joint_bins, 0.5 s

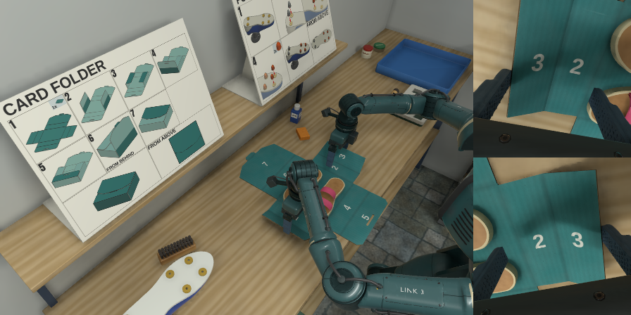R joints 38 61 -40 108 71 -98 52, 419 -337 848, 1 2 -100, -31 -95 -3, 110. L joints 69 6 -73 74 67 -96 46, 490 -19 848, -1 -3 -100, -30 -95 3, 92. Torso joints 357. Base. Camera 432 656 1760, 24 -66 -71, -94 -34 0

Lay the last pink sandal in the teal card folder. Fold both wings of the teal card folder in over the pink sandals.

115 139 130 125 129 142 118 255 125 139 123 129 130 136 121 242 128 128 128 128
